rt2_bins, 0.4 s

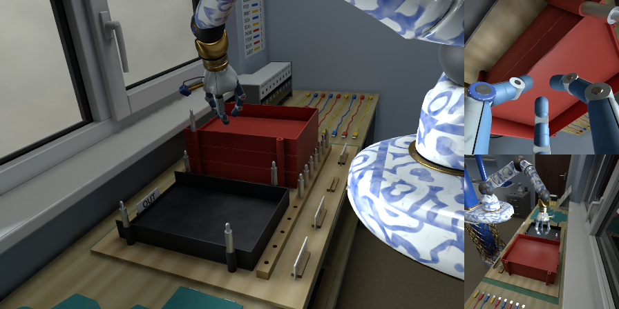R 577 -177 203, 7 -32 -94, 28 -90 33, 24, tips 0 -20 146, 17 10 146, -18 10 146. Base. Camera 152 642 519, 41 -81 -42, -90 -42 -8

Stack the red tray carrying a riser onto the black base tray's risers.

0 113 127 115 124 122 82 211 128 128 128 128 128 128 128 128 128 128 128 128
